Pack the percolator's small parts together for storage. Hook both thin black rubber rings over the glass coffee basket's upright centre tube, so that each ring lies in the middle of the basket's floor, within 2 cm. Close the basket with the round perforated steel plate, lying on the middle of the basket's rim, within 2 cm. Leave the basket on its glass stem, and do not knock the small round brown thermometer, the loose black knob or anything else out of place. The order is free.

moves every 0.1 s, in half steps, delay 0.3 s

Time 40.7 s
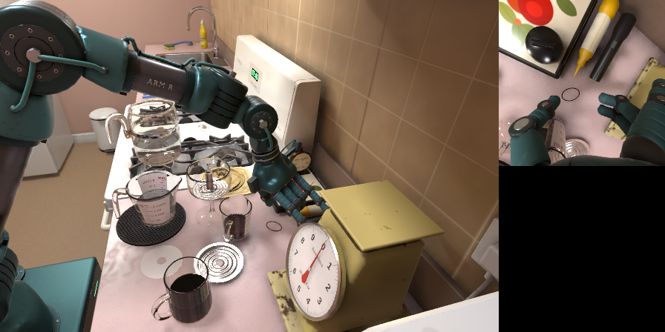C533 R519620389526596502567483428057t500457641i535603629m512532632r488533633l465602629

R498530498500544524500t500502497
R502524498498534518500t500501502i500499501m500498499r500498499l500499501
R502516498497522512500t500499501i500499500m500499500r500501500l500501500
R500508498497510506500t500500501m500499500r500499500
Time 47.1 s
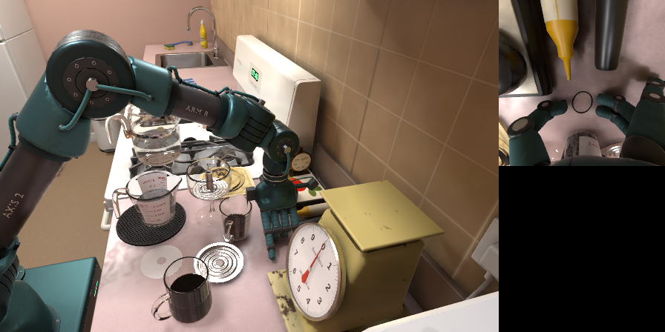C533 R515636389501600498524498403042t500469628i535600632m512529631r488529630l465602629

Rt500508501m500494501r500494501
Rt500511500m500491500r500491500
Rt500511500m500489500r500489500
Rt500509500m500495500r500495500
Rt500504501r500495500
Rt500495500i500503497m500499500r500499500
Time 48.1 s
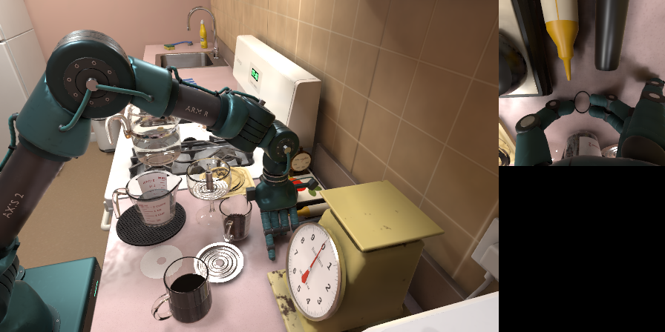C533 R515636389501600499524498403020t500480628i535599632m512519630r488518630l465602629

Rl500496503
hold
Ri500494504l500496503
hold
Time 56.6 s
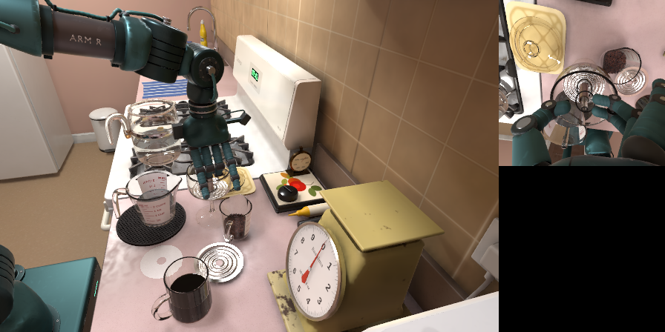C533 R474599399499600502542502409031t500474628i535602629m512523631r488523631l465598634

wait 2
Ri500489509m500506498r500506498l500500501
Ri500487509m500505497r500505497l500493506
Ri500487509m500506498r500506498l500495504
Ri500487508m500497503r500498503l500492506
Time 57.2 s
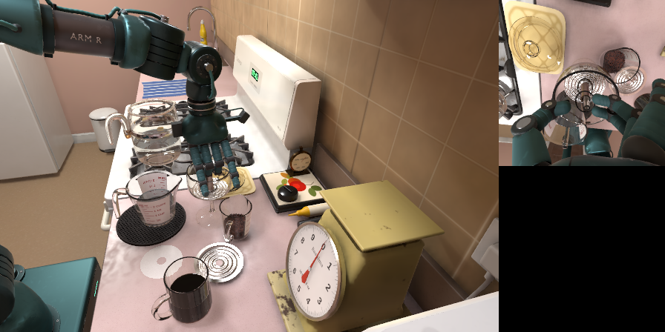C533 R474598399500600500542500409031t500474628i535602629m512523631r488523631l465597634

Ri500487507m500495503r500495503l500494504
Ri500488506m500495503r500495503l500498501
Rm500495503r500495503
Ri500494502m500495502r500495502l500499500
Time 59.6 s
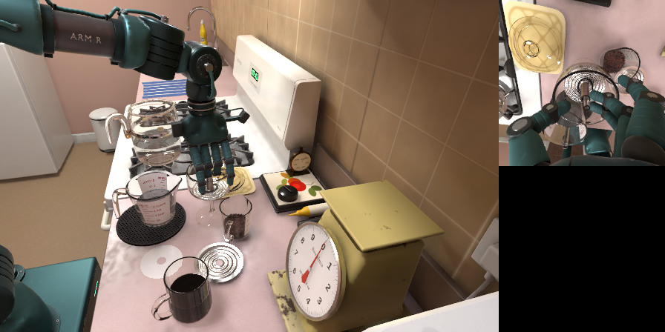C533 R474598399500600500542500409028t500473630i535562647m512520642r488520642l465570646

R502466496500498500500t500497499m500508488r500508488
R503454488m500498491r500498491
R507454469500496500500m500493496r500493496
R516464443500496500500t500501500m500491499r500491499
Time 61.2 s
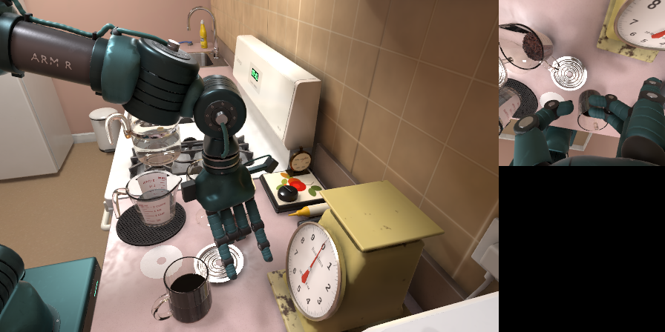C533 R488604350499600501550501414022t500478627i535598634m512518629r488518629l465598633

R500564500i500504496
R500548500500500498500l500502498
R500530500l500503497
hold
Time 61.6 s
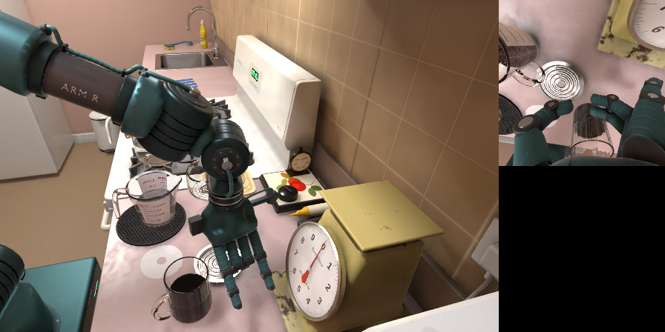C533 R489620349499600500551500414025t500478628i535598633m512520630r488520630l465601631

R500502500
Ri500504496
hold
hold
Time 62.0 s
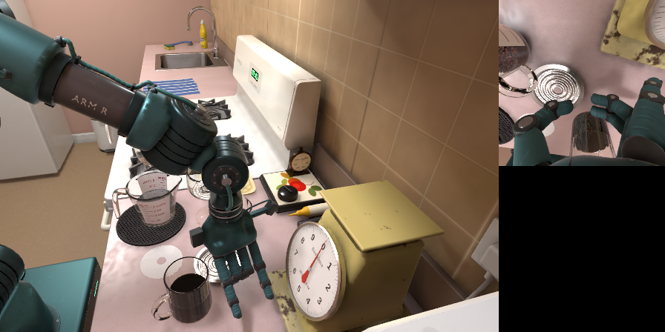C533 R489625349500600500551500414025t500477628i535597634m512521631r488521631l465600632

R500512500
R500524500498500500500
R498534500i500504497
R498538502498500500500
R498532502498500500500
R500524500i500504496
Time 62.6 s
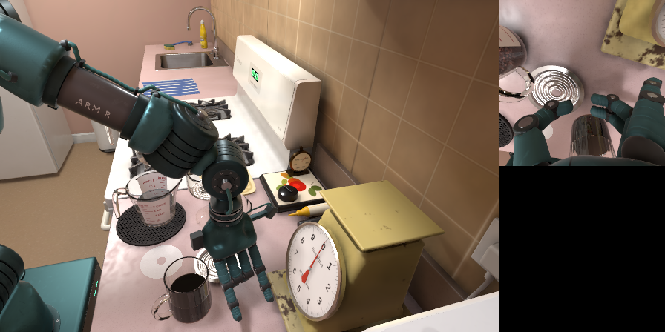C533 R489628349500600499551499414025t500477628i535597634m512521631r488521631l465600632

R500518500
R500516500i500504497
R500510500
Rt500499501
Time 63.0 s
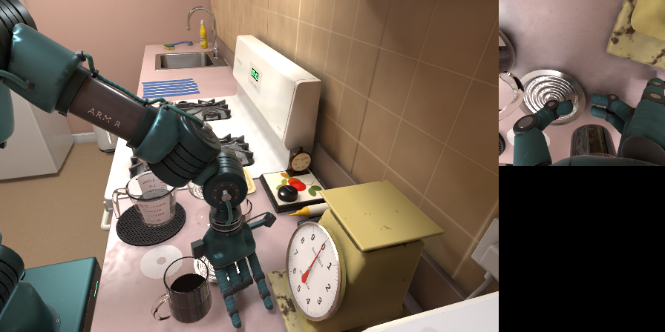C533 R489634349500600498551499414025t500477628i535600632m512521631r488521631l465600632

Ri500501499
hold
Rt500499502
Rt500502502m500496500r500496500l500503498
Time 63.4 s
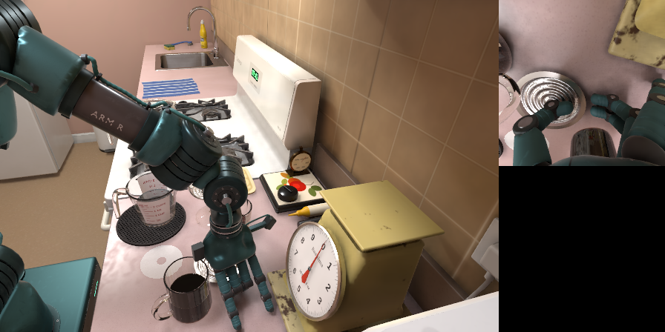C533 R489636349500600499551499414025t500478627i535602629m512521631r488521631l465600632

Rt500504502m500495500r500495500
Rt500504501m500495500r500495500
Rm500495500r500495500
Rt500502501m500495500r500495500
Rm500495500r500495500
Rt500502502m500495500r500495500
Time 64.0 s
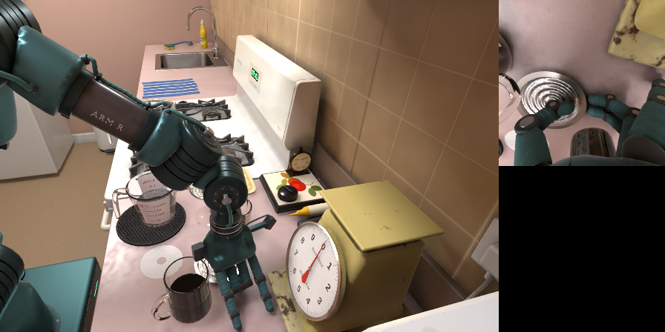C533 R489636349500600499551499414020t500479627i535602629m512517631r488517631l465602630

Rt500503502m500499500r500495500
Rt500503501r500500499
Rt500504501
Rt500504501m500500499
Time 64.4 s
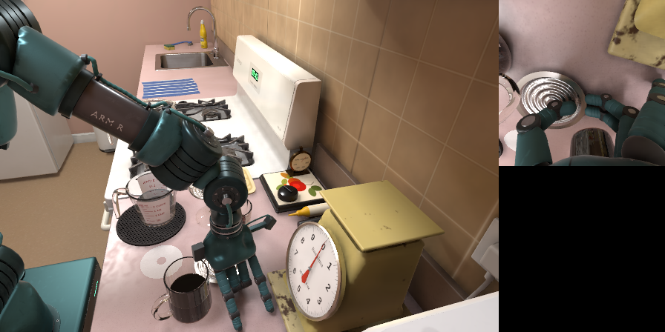C533 R489636349500600499551499414011t500483627i535602629m512512631r488512631l465602629

Rt500504501
hold
Rt500503501
Rt500503501
hold
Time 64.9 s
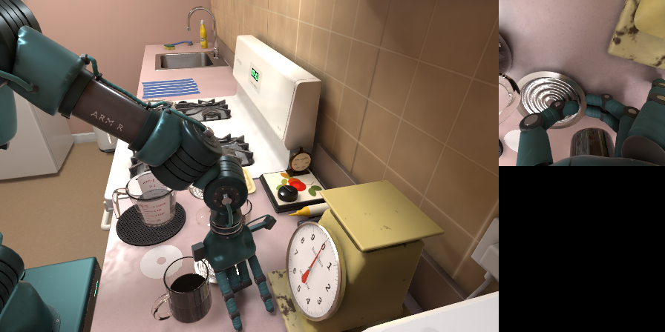C533 R489636349500600499551499414008t500487627i535602629m512513631r488512630l465602629

Rt500502501
Rt500498501m500498499r500499500
Rt500500499i500496503m500496499r500497499l500496503
Rt500502499i500494505m500495498r500495498l500494505
Ri500494505l500494505
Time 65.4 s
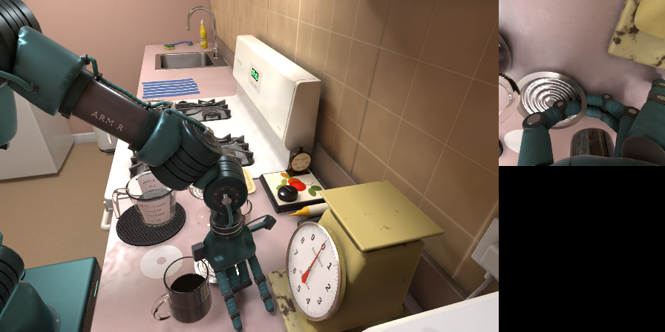C533 R489636349500600499551499414005t500490627i535602629m512513631r488513630l465602629

Ri500494505l500494505
Ri500494505l500494505
Ri500493505l500493505
Rt500503499
Ri500493505l500493505
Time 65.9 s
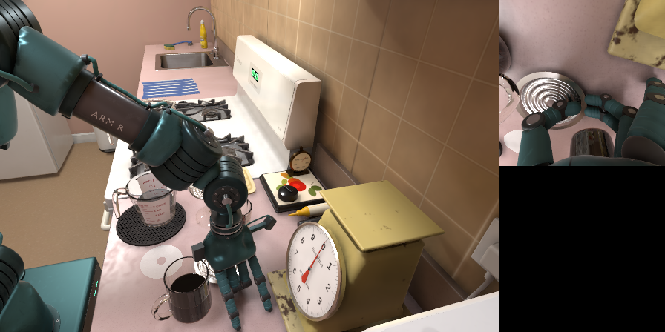C533 R489636349500600498551499414004t500489627i535597634m512512630r488511630l465597634

R498498502
R498490502504498502500
R493482505504492502500t500504498i500493504l500493504
R487480509504486500500i500496503l500495503
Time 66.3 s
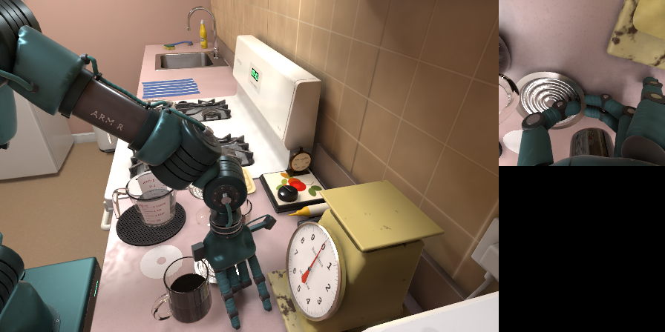C533 R489636349501600498551498414004t500489627i535594636m512511630r488511630l465594636

R480480516502478500500i500497502l500496502
R474482521502470500500t500504498i500496502l500495503
R469484527500466500500i500499500
R467488527498466500500i500499500l500496502
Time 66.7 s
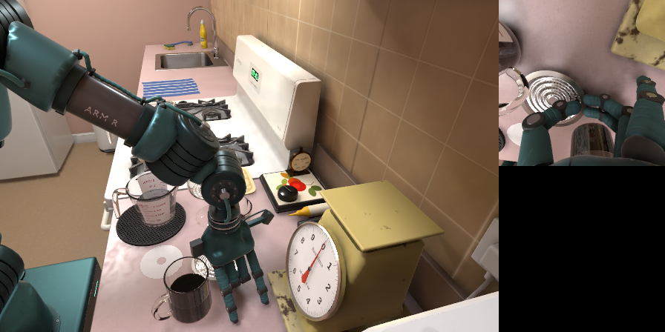C533 R488633350500600499555499417002t500490627i535588641m512510630r488510630l465587641

R470490523498470502500t500505497i500498501r500497500
R476492520498476502500i500496502m500498500
R485494511i500495502l500498500
R495498506500494500500
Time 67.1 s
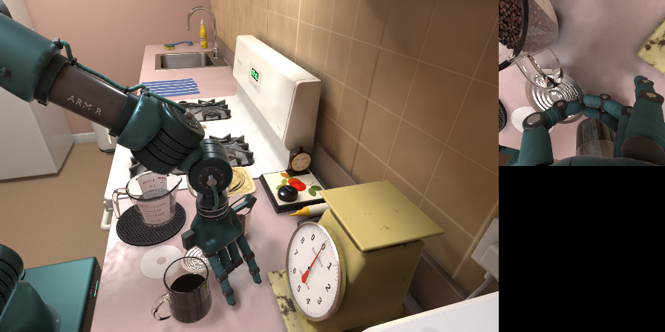C533 R483630354501600500570499429002t500490628i535585642m512510630r488510629l465583643

R500500500t500505496i500497501l500497501
Ri500497501
hold
Ri500499500
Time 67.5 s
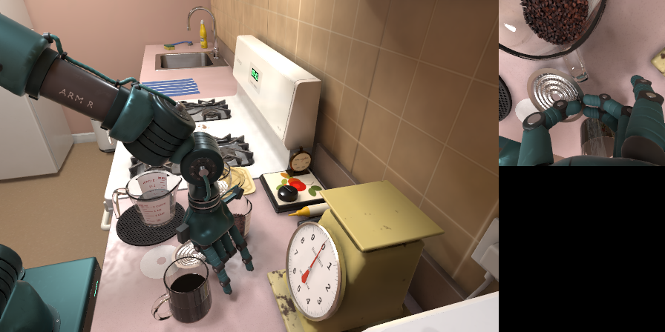C533 R479628358500600498580499440002t500490628i535580644m512510630r488509630l465579644

Ri500494502l500494502
hold
Ri500494502l500494502
Ri500494502l500494502
Ri500494502r500498500l500494502
Ri500494502l500494502
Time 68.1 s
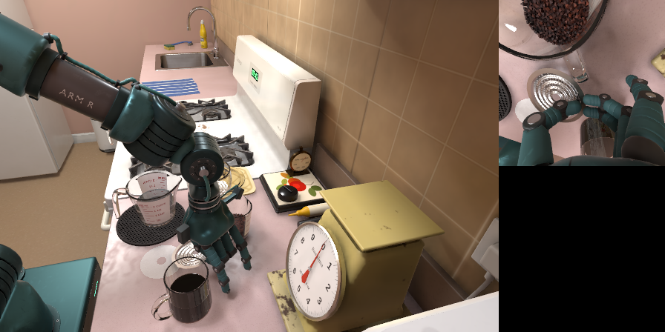C533 R479628358500600499580499440002t500490628i535573646m512510630r488509630l465572647

Ri500494502l500494502
Ri500494502r500498499l500494502
Ri500494502l500494502
Ri500494501l500494501
hold
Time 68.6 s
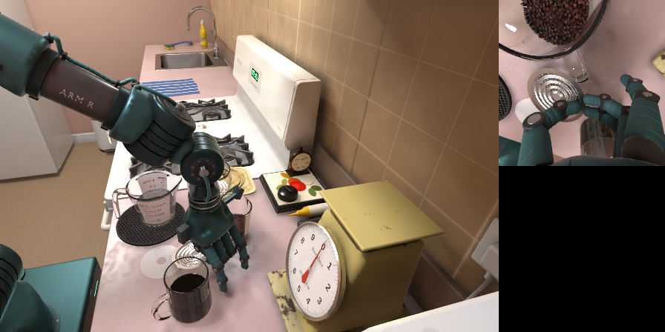C533 R479628358500600499580499440002t500490628i535566648m512510630r488510630l465566649

hold
Ri500501499l500502499
Ri500494501l500494501
Rt500502496
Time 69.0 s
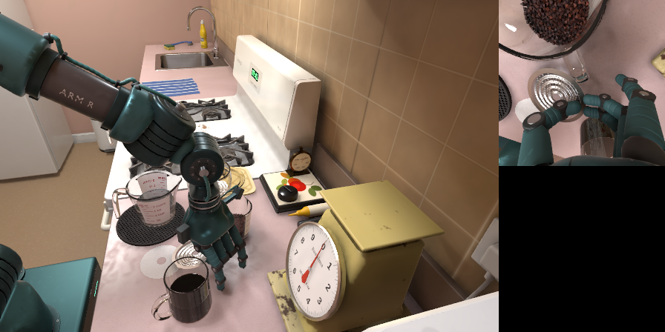C533 R479628358500600499580499440002t500490628i535560650m512510630r488510630l465559651

hold
Ri500494501l500494501
Ri500494501l500494501
Rt500502499i500494501m500498499r500498499l500494501
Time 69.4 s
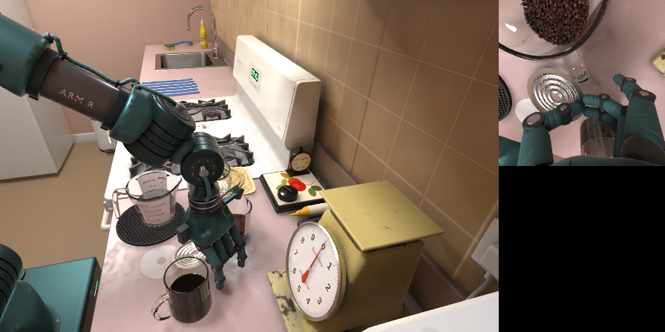C533 R479628358500600499580499440000t500493627i535557650m512509630r488509630l465557651

Ri500494501l500494501
Ri500494500l500494500
Ri500494500l500494500
hold
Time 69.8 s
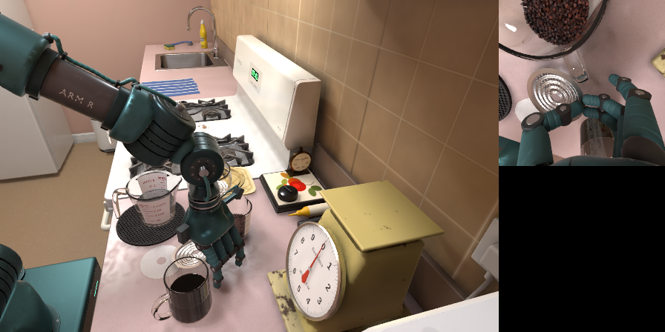C533 R479628358500600499580499440000t500492626i535549652m512509630r488509630l465549652

hold
Ri500496500l500497500
Ri500494500l500494500
Ri500494500l500494500
Ri500494500l500494500
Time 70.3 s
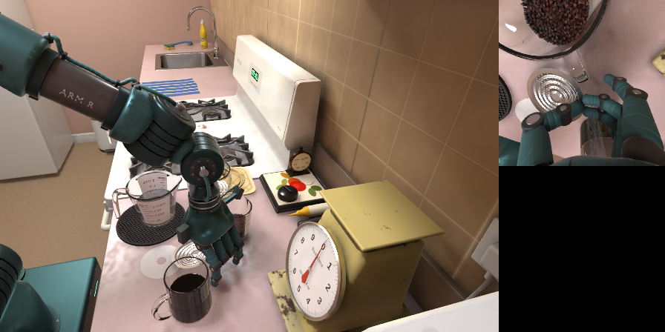C533 R479628358500600499580499440000t500492626i535542652m512509630r488509630l465542652

Ri500494500l500494500
Ri500494500l500494500
Ri500494499l500494499
Ri500494499l500494499
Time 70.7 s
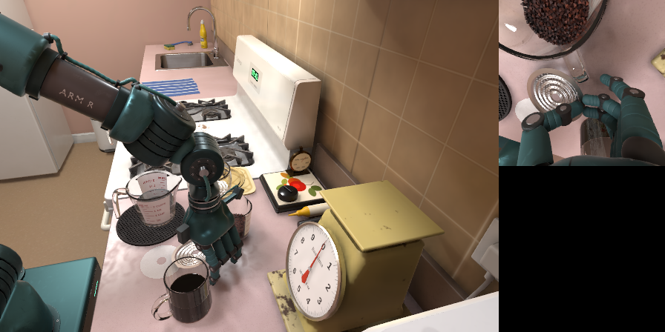C533 R479628358500600499580499440000t500492626i535537652m512509630r488509630l465537652

Ri500494499l500494499
hold
hold
Ri500494499l500494499
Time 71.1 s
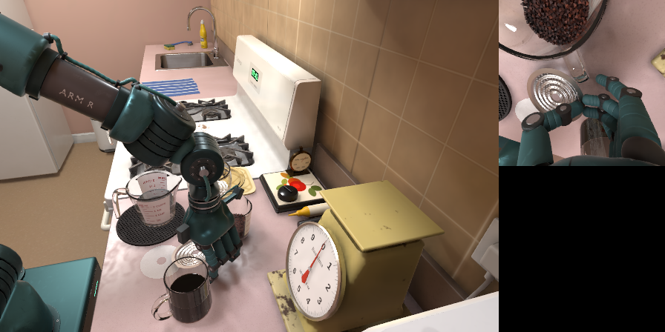C533 R479628358500600499580499440000t500492626i535529651m512509630r488509630l465529652

Ri500494499l500494499
Ri500494499l500494499
Ri500494499l500494499
Ri500494499l500494499
Ri500494498l500494498
